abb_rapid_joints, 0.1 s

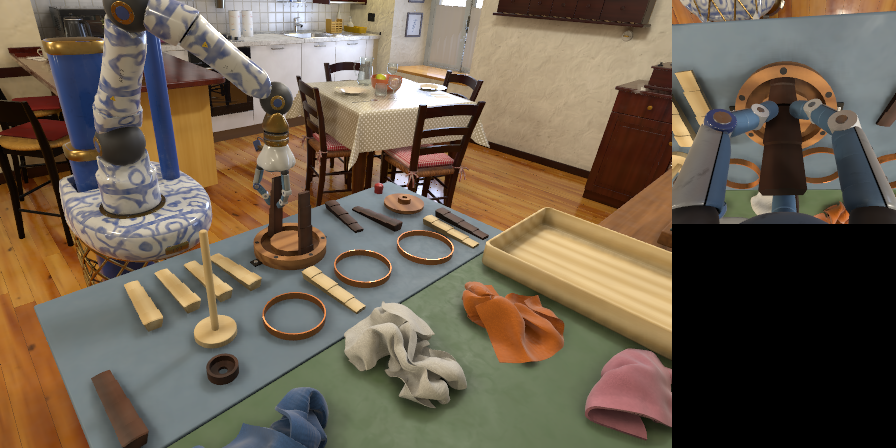R joints -3 21 48 117 -19 52 4, 334 266 119, -2 -2 -100, 53 84 -3, 16, tips 0 -15 146, 13 8 147, -15 8 147. Torso joints 483. Base. Camera 1155 -275 598, -65 59 -49, 66 75 4
MoveAbsJ [-3.5,20.8,47.5,116.7,-19.1,52.1,3.8], vmax, fine, tool0;
g_MoveTo 15.8;
Set_thumb [0.0,-15.4,146.3];
Set_index [13.3,7.8,147.0];
Set_middle [-14.8,8.3,147.0];
Set_torso [482.5];
Set_base [0.0,0.0,0.0];

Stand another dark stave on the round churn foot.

MoveAbsJ [-3.5,20.7,47.5,116.8,-19.1,52.0,3.9], vmax, fine, tool0;
g_MoveTo 24.4;
Set_thumb [0.0,-29.4,146.3];
Set_index [24.3,13.8,147.0];
Set_middle [-25.8,15.3,147.0];
